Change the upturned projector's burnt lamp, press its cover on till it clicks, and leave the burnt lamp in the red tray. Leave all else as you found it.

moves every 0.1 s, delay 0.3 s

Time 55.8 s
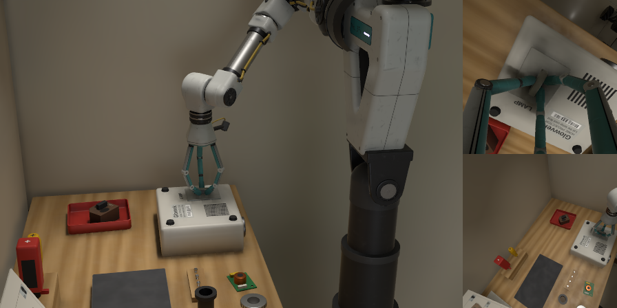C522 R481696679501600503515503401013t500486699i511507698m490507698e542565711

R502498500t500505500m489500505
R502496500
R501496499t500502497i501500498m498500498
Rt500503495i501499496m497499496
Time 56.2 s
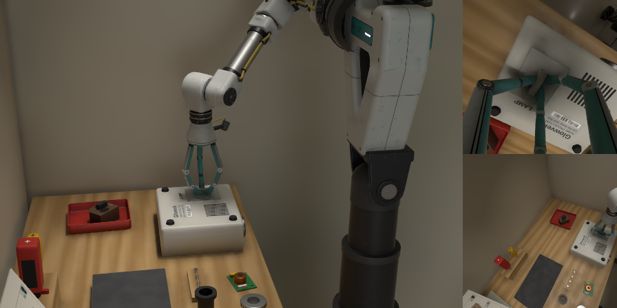C522 R481696679501600503515503401013t500485701i511507700m490507700e542565711

Rt500503495i502499496m496499496
Rt500504496i499496496m499497496
Rt500505499i497495497m502495498
Rt500506502i495494500m506493501
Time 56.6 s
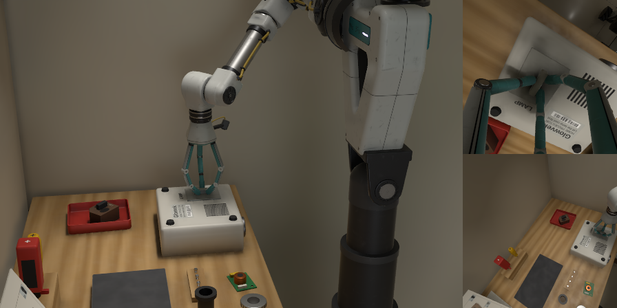C522 R481696679501600503515503401017t500486698i513508699m487508699e542563711

Rt500488504i509505500m490506500
Rt500481503i514509499m488507497
Rt500479501i512508497m490506496
Rt500498499i505503500m496503500
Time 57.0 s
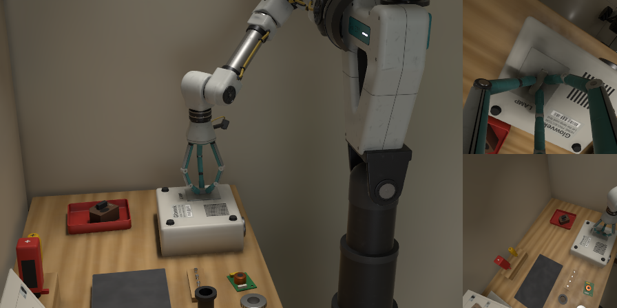C522 R481695679501600503515503401017t500485699i513507698m486507699e542563711

R502499499t500509498i498498502m501500503
Rt500511499i496497503m503499504
Ri496498502
hold
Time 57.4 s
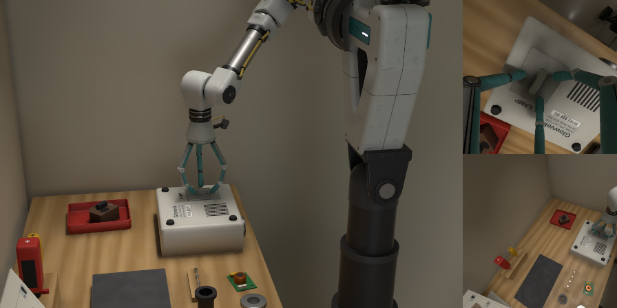C522 R481695679501600503515503401047t500469700i526515696m475514696e542563711

hold
hold
R501491499t500496500i502501501m499501501
R501482499500500501500t500490500i507504501m494504501
R499468500503500505500t500486500i511506500m489506500
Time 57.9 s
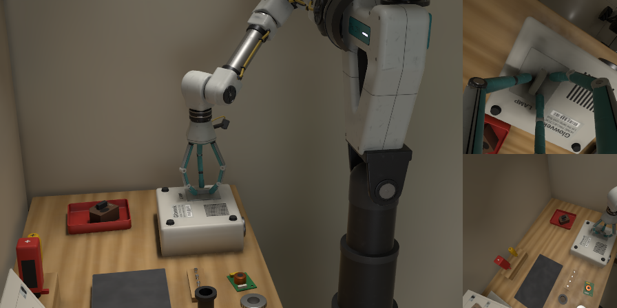C522 R481695679501600503515503401036t500477700i521512699m478513699e542563711

R498458501506500509500t500484500i514508500m486508500e509458499
R496455504512500517500t500484500i515508500m485508500
R494456506517499524500t500484500i515509500m485508500
R493460506521499529500t500484500i515509500m485508500
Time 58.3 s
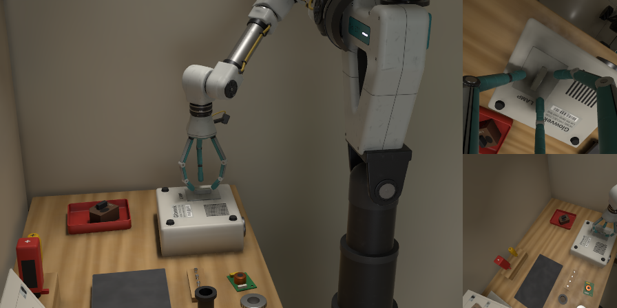C522 R481690679499600504514504401058t500464700i530517700m469518700e542559711

R491464506522498532500t500484500i515509500m486509500
R490468505521498532500t500483500i514508500m486509500
R489471504520498531500t500484499i514508499m486508499
R491476503516499526500t500484499i514508499m485508499
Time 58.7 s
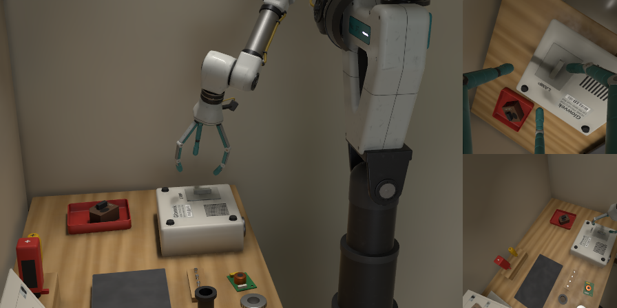C522 R477677683476595522512526404103t500442700i550529700m450529700e546546710

R493482501512499520500t500484500i515508500m485508500
R496488501508499512500t500484500i515508500m486508500
Rt500488500i511506500m489506500
R499497499502500503500
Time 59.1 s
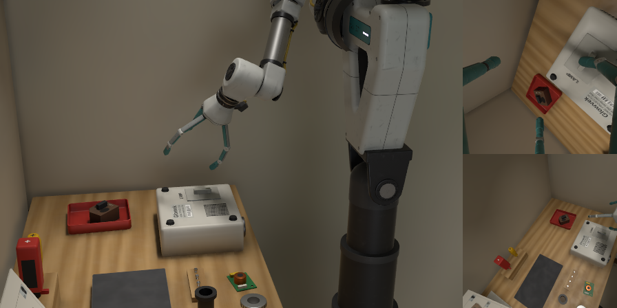C522 R473667686450577540502547412148t500419699i569540699m430540700e547549710

R500498499
hold
hold
hold
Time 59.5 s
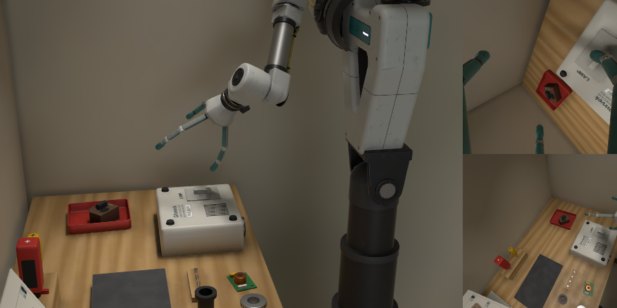C522 R471665687444571543499551414175t500404699i583548699m416548699e547552711

hold
hold
hold
hold
